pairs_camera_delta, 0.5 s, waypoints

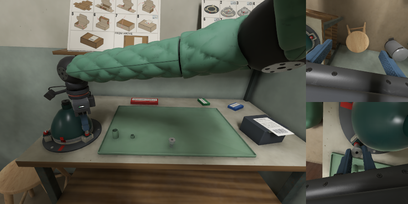R -256 87 534, -4 90 44, -48 -41 78, 24. L -662 -68 326, -3 90 44, -100 -3 0, 110. Base. Camera 401, 3 -90 -44

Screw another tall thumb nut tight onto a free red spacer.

R: position x=+0 y=+1 z=-1 rotation rx=-0.6 ry=+20.2 rz=+9.6 grip=-24 | L: position x=+0 y=+0 z=+0 rotation rx=+0.0 ry=+0.0 rz=+0.1 | base forward=+0 left=+0 turn_left=+0.0
